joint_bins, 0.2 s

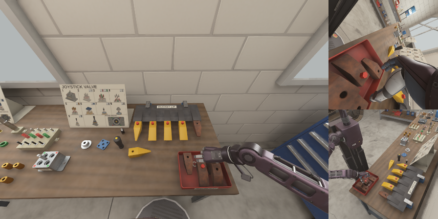R joints 47 64 -73 122 85 -44 -66, 372 -124 108, 33 9 -94, -26 97 0, 69, tips 12 -3 104, 20 77 105, 5 80 106, -9 34 55, -18 33 50. Torso joints 787. Base. Camera 128 17 651, 68 17 -71, 25 -97 0

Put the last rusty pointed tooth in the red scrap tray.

138 108 133 97 143 116 113 192 128 129 128 128 128 128 128 126 127 128 128 128 128 128 128 128 128 128 128
